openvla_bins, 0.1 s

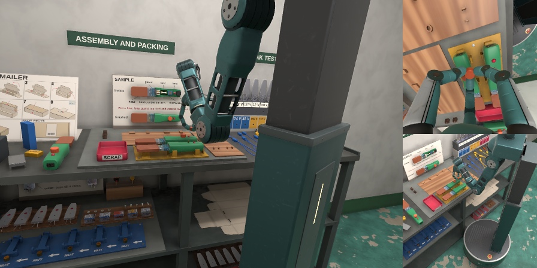R -40 -30 1008, -8 96 28, -46 21 -86, 16, tips 0 -17 152, 14 8 151, -13 7 151. Base. Camera 357, 8 -96 -27

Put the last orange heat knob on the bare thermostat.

127 133 115 129 123 126 2 128 128 128 128 128 128 128 128 128 128 128 128
